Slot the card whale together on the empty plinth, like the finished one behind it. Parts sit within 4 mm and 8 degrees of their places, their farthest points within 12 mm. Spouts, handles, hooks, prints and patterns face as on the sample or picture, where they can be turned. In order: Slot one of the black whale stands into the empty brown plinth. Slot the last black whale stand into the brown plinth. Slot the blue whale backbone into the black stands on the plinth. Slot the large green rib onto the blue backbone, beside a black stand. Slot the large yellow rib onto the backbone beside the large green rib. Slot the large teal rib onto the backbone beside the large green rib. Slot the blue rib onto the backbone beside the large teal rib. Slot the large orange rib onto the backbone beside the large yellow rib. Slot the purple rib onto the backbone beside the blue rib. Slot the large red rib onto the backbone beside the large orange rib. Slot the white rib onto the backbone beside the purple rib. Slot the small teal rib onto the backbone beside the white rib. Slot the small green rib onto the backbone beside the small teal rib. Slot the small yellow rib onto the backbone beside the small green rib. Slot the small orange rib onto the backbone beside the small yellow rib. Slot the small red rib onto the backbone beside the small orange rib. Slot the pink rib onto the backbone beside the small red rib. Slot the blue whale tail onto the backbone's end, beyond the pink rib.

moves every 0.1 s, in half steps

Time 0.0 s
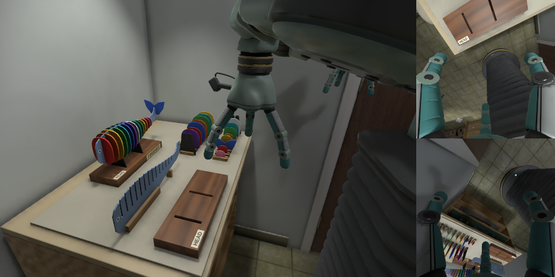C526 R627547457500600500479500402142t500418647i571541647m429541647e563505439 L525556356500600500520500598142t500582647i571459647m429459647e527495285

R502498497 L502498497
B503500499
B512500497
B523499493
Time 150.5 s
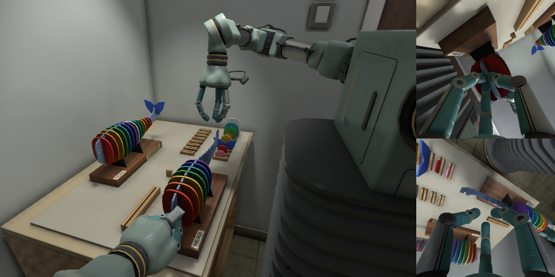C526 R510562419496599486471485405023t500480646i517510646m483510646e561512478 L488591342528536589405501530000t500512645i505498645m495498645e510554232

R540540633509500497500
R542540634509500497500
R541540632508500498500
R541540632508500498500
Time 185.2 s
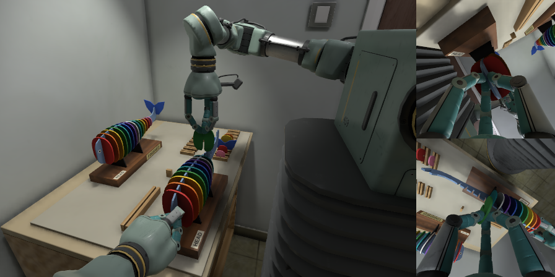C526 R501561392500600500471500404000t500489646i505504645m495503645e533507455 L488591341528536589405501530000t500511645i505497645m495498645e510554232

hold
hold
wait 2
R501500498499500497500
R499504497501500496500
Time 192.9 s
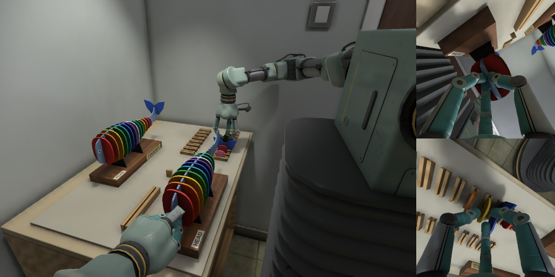C526 R524602469500600500471500404022t500482647i517510647m484510647e592535486 L488591342528536589405501530000t500512645i505497645m495498645e510554232

Rt500506500i496498500m504497500
Rt500506500i496497500m504497500
Rt500506500i496497500m504497500
Rt500504500i496497500m504498500
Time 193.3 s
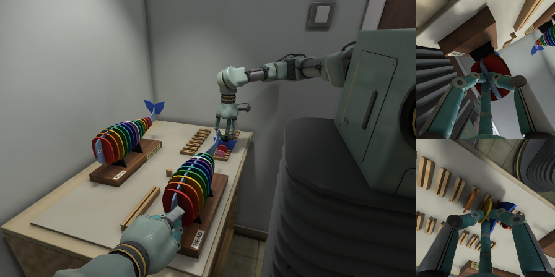C526 R524602469500600500471500404009t500489648i512507647m488507647e592535486 L488591342528536589405501530000t500512645i505497645m495498645e510554232

Rt500500499i495497500m501500500
Ri495497500
Ri494496499
Rt500503499i498498498m502498499
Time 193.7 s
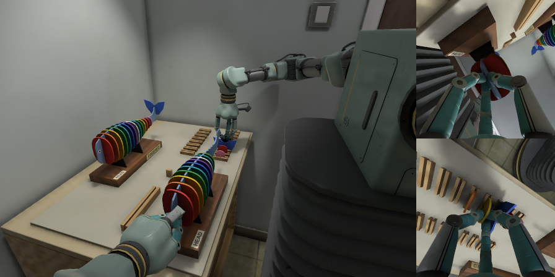C526 R524602469500600500471500404007t500487647i508505648m490507647e592535486 L488591342528536589405501530000t500511645i505497645m495498645e510554232

Rt500512495i488493492m512492493
Rt500520489i480487484m522487485
Rt500524484i474483477m526484478
Rt500523485m524485480
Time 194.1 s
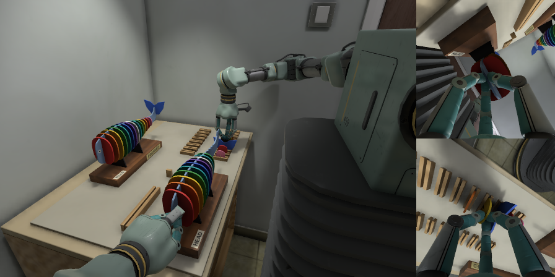C526 R524602469500600500471500404000t500490646i505505645m494505645e592535486 L488591342528536589405501530000t500512645i505497645m495498645e510554232

R501488498m524485480
R501472498i476483479
R502448497
R502420494
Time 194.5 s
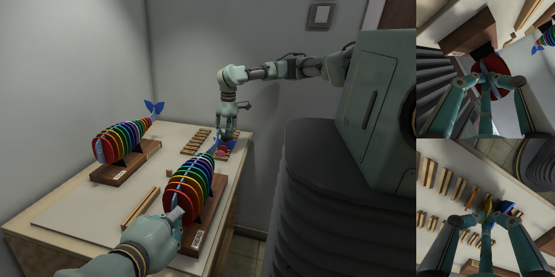C526 R524599469500600500471500404000t500491646i505505645m494505645e592534486 L488591342528536589405501530000t500511645i505497645m495498645e510554232

R497396486
R494378477
R490372457
R485376439
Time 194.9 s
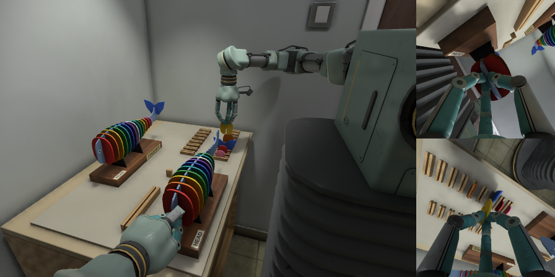C526 R523582466500600500471500404000t500491646i505505645m494505645e591527487 L488591342528536589405501530000t500512645i505497645m495498645e510554232

R479386421
R476400404
R470416391
R468434379
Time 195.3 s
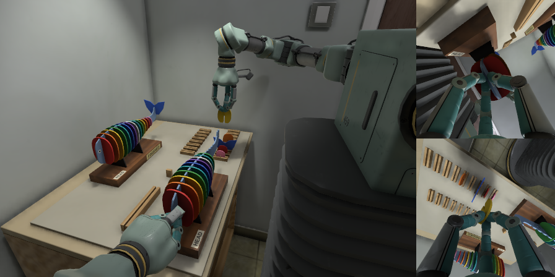C526 R519565452500600500471500404000t500491646i505505645m494505645e580519485 L488591342528536589405501530000t500511645i505497645m495498645e510554232

R466450371
R464462367
R465472366
R464478364
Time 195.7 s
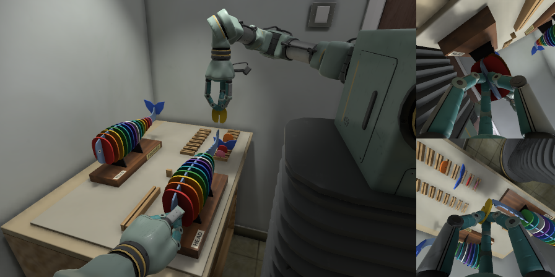C526 R513559432500600501471501404000t500491646i505505645m494505645e564512479 L488591342528536589405501530000t500512645i505497645m495498645e510554232

R465484363
R465492363e388482422
R466502371e397492421
R468514382e406510422
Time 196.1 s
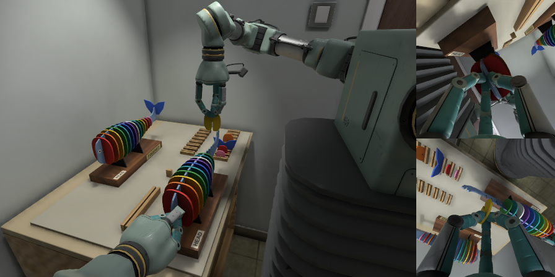C526 R507557410501600501471501404000t500491646i505505645m494505645e546507467 L488591342528536589405501530000t500512645i505497645m495498645e510554232

R476526407e427518436
R486536435
R493536464
R498528484
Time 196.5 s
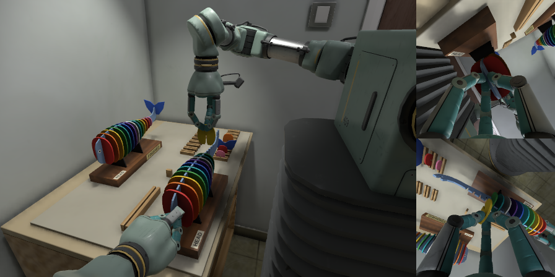C526 R503562397501600501471501404000t500491646i505505645m494505645e536510459 L488591341528536589405501530000t500512645i505497645m495498645e510554232

R501516496
R502506501499500502500
hold
hold
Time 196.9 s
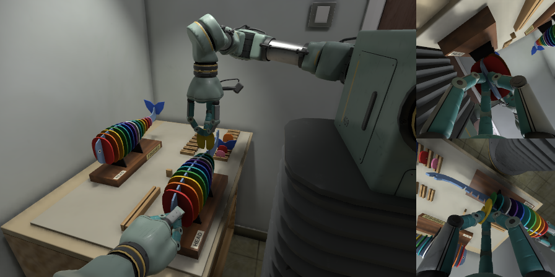C526 R503565397500600500471500404000t500491646i505505645m494505645e535512459 L488591341528536589405501530000t500512645i505497645m495498645e510554232

hold
hold
hold
R505498503
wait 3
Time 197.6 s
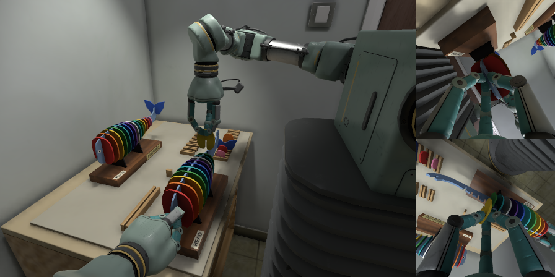C526 R503565397500600500471500404000t500491646i505505645m494505645e536512459 L488591341528536589405501530000t500511645i505497645m495498645e510554232

hold
R502500501
R502502504499500497500
R502506504499500494500
R502508504
R503510502
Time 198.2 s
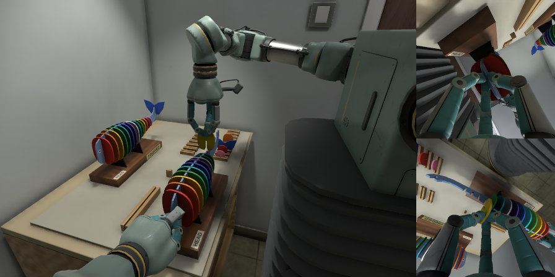C526 R503566397502600500471500404000t500491646i505505645m494505645e536513459 L488591341528536589405501530000t500511645i505497645m495498645e510554232

R504510501
R504512501
R504512501
R502512501
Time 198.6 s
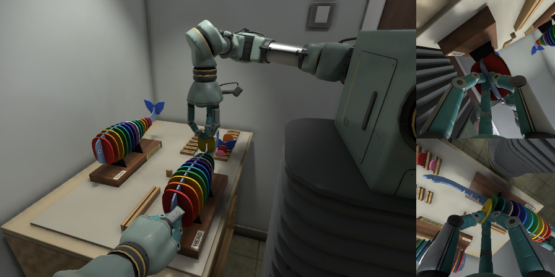C526 R503568397503600500471500404000t500491646i505505645m494505645e536514459 L488591341528536589405501530000t500512645i505497645m495498645e510554232

R502512501
R502512501
R503514502i475484478
R503514502
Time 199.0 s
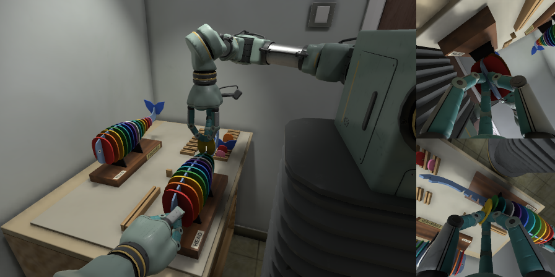C526 R503569397502600500471500404000t500491646i504505645m494505645e535516459 L488591341528536589405501530000t500512645i505497645m495498645e510554232

R503514502
R503514499
R503516499
R504516501
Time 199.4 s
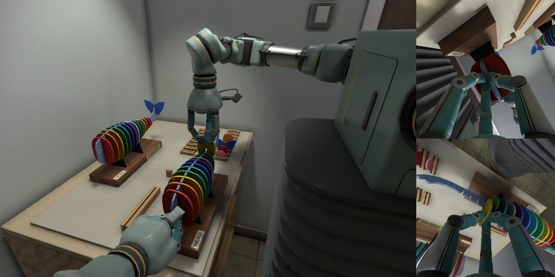C526 R503572397502600500471500404000t500491646i504505645m494505645e535518459 L488591341528536589405501530000t500512645i505497645m495498645e510554232

R503516502
R503514502
R502514501
R502514501
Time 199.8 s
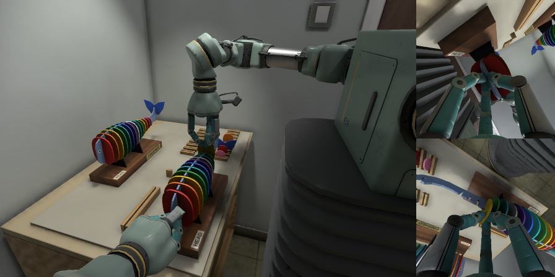C526 R503574397502600500471500404000t500491646i504505645m494505645e535520459 L488591341528536589405501530000t500512645i505497645m495498645e510554232

R504514501
R504514501
R504514501
R503512502
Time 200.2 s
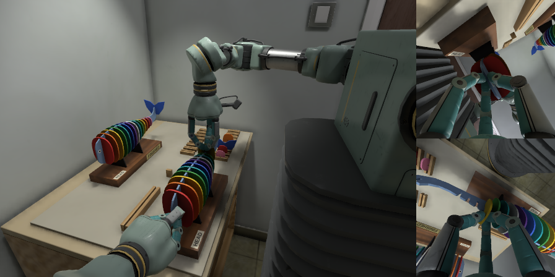C526 R503576397503600500471500404000t500491646i504505645m494505645e535521459 L488591341528536589405501530000t500511645i505497645m495498645e510554232

hold
hold
R502502501
hold
hold
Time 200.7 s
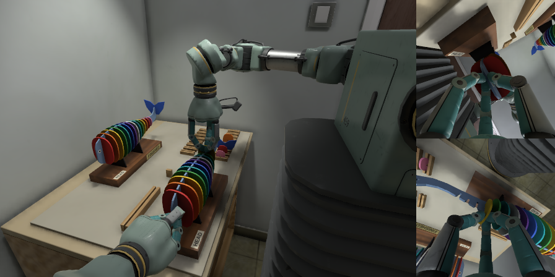C526 R503578397502600499471500404000t500491646i504505645m494505645e536522459 L488591341528536589405501530000t500512645i505497645m495498645e510554232

Rt500512494i487491491m513492492
R503498502t500501500i499500500m501500500
R503496502t500499500i501501500m499501500
R502494501t500498500i502501500m498501500
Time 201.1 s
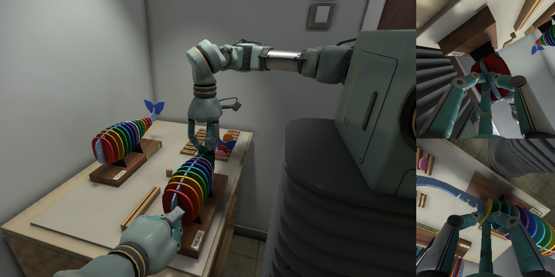C526 R503578397502600500471500404003t500489647i506506646m493506646e536522459 L488591341528536589405501530000t500511645i505497645m495498645e510554232

R501486498t500497499i503501499m497501499
R502478494501500503500t500492499i509504500m493503500
R501470488t500492499i511504500
R500472483t500495500i508503501m494502501
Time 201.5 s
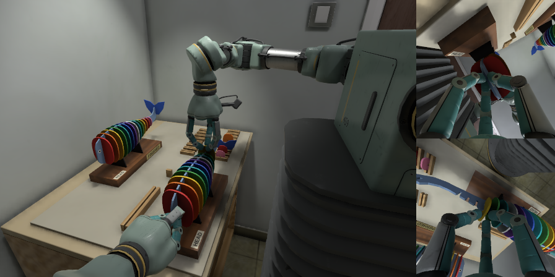C526 R503576397502600500471500404013t500484646i511508645m489508645e535520459 L488591342528536589405501530000t500512645i505497645m495498645e510554232

R498478482501500503500i504501501m496501501e485494483
R498488482501500503500e485504483
R498502484e489510488
R501516491e492516494
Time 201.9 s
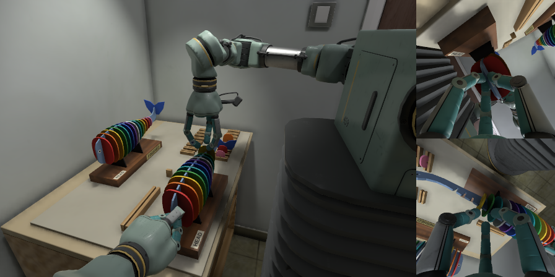C526 R502573394500600500471500404023t500480646i517510647m484509646e533519457 L488591341528536589405501530000t500511645i505497645m495498645e510554232

R502526497e498526499
R503528499
R503528499t500499501
R503524499
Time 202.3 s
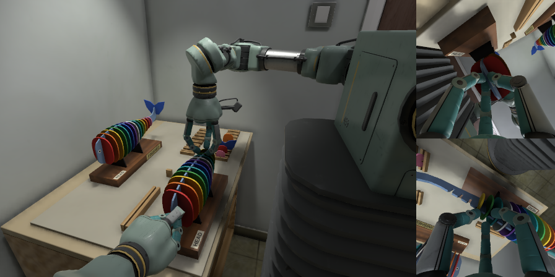C526 R502577393500600500471500404022t500481646i517510647m484510646e533522456 L488591341528536589405501530000t500512645i505497645m495498645e510554232

R502516501t500498501
R502506501
R503482502t500498501
R503458502
